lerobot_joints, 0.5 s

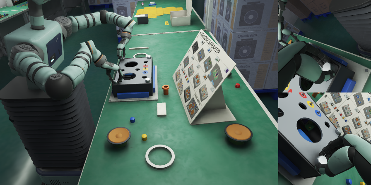R joints 76 63 -59 136 85 -110 120, 456 -132 97, -1 1 -100, 100 6 -1, 17, tips 12 24 104, 18 53 105, 3 54 106. L joints 79 67 -62 105 145 -84 -39, 457 147 97, 0 0 -100, 38 92 0, 17, tips 13 -25 104, 18 -54 105, 4 -54 105. Torso joints 170. Base. Camera 672 -1043 612, -10 83 -54, 99 5 -9
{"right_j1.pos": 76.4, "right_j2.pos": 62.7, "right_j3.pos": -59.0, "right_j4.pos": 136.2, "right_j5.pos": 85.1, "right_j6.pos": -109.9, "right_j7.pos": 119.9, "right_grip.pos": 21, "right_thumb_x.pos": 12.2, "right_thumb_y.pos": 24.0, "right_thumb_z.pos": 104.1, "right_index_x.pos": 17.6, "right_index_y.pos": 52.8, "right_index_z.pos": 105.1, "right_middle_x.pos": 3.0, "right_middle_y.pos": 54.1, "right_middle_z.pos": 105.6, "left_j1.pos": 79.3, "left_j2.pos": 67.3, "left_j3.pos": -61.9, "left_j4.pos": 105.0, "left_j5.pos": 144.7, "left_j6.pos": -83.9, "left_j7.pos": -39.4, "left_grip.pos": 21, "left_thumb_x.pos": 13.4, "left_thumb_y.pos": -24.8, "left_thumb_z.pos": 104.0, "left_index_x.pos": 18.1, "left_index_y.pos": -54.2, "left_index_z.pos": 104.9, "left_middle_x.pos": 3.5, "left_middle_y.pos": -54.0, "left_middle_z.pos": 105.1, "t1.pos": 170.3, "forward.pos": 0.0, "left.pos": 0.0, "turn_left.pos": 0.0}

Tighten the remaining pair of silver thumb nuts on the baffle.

{"right_j1.pos": 91.9, "right_j2.pos": 56.3, "right_j3.pos": -74.3, "right_j4.pos": 132.4, "right_j5.pos": 103.5, "right_j6.pos": -131.0, "right_j7.pos": 164.8, "right_grip.pos": 2, "right_thumb_x.pos": 15.3, "right_thumb_y.pos": 38.8, "right_thumb_z.pos": 99.2, "right_index_x.pos": 17.6, "right_index_y.pos": 43.6, "right_index_z.pos": 101.9, "right_middle_x.pos": 4.1, "right_middle_y.pos": 46.5, "right_middle_z.pos": 103.2, "left_j1.pos": 83.8, "left_j2.pos": 58.9, "left_j3.pos": -64.2, "left_j4.pos": 95.0, "left_j5.pos": 158.5, "left_j6.pos": -107.3, "left_j7.pos": -53.1, "left_grip.pos": 2, "left_thumb_x.pos": 12.9, "left_thumb_y.pos": -41.4, "left_thumb_z.pos": 98.2, "left_index_x.pos": 17.5, "left_index_y.pos": -42.4, "left_index_z.pos": 101.1, "left_middle_x.pos": 4.1, "left_middle_y.pos": -46.6, "left_middle_z.pos": 102.3, "t1.pos": 170.3, "forward.pos": -0.1, "left.pos": 0.0, "turn_left.pos": 0.0}
